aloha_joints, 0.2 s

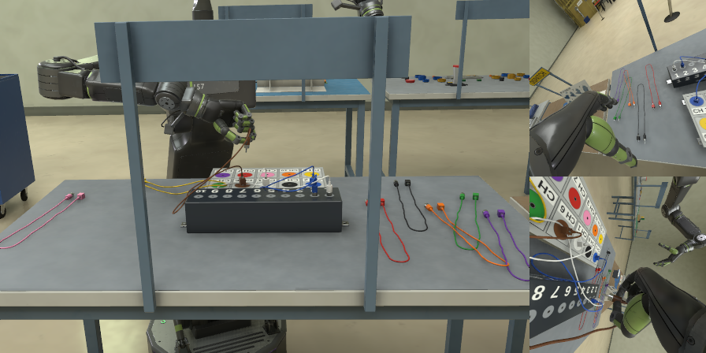R joints 88 49 -95 108 -59 26 76, 503 -33 202, 68 44 -58, -52 85 3, 0, tips 18 36 106, 18 57 109, 7 45 63, -10 43 56, -22 42 50. L joints 100 83 -64 115 87 -91 31, 406 385 344, 0 0 -100, -100 0 0, 96, tips 15 12 123, 21 -106 124, 4 -106 125, -13 -107 122, -28 -104 102. Torso joints 455. Base. Camera 1709 -481 530, -88 35 -31, 38 93 -2
[1.753, 1.452, -1.122, 2.008, 1.517, -1.583, 0.544, 1.00, 0.015, 0.012, 0.123, 0.021, -0.106, 0.124, 0.004, -0.106, 0.125, -0.013, -0.107, 0.122, -0.028, -0.104, 0.102, 1.538, 0.853, -1.652, 1.881, -1.030, 0.453, 1.326, 0.00, 0.018, 0.036, 0.106, 0.018, 0.057, 0.109, 0.007, 0.045, 0.063, -0.010, 0.043, 0.056, -0.022, 0.042, 0.050, 0.455, 0.000, 0.000, 0.000]

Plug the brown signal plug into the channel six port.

[1.754, 1.453, -1.121, 2.009, 1.519, -1.584, 0.544, 1.00, 0.015, 0.012, 0.123, 0.021, -0.106, 0.124, 0.004, -0.106, 0.125, -0.013, -0.107, 0.122, -0.028, -0.104, 0.102, 1.332, 0.783, -1.495, 1.704, -0.948, 0.461, 1.008, 0.00, 0.022, 0.064, 0.084, 0.025, 0.030, 0.084, 0.007, 0.044, 0.062, -0.010, 0.043, 0.056, -0.022, 0.042, 0.051, 0.455, 0.000, 0.000, 0.000]
